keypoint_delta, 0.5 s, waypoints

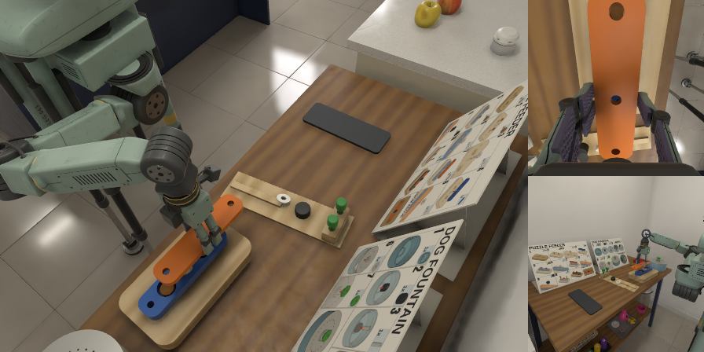R -185 712 401, 0 100 0, -79 0 62, 56. Base. Camera 1689, -6 80 60, 100 8 0

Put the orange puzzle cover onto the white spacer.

R480502479495500504507500495 B500500500
